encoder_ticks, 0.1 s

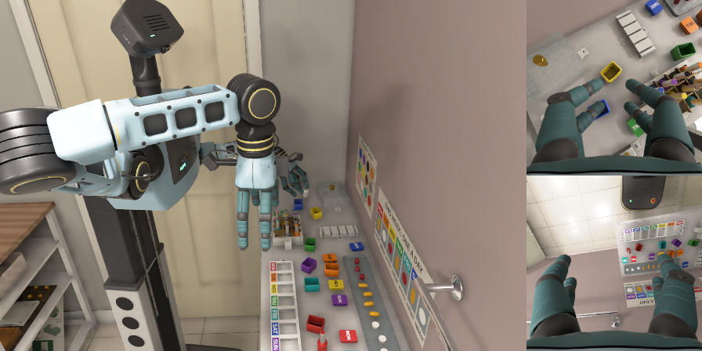R joints -3 122 23 118 -53 91 126, 364 -304 456, 0 0 -100, 0 100 0, 112, tips 19 -66 131, 19 66 131, -19 66 131, -19 -66 131. L joints -27 25 29 113 55 -70 51, 393 404 111, 53 -22 -82, -38 -93 1, 29, tips 18 23 131, 19 -23 131, -19 -22 131, -19 23 131. Torso joints 865. Base. Camera 467 -841 831, -15 87 -46, 99 14 -5
2019,3433,2313,3390,1447,3080,3479,112,19,-66,131,19,66,131,-19,66,131,-19,-66,131,1744,2334,2382,3337,2678,1257,2632,29,18,23,131,19,-23,131,-19,-22,131,-19,23,131,865,0,0,2048

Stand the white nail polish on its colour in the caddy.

2018,3434,2313,3390,1447,3080,3479,112,19,-66,131,19,66,131,-19,66,131,-19,-66,131,1801,2367,2421,3228,2681,1269,2642,30,18,23,131,19,-23,131,-19,-22,131,-19,22,131,865,0,0,2048
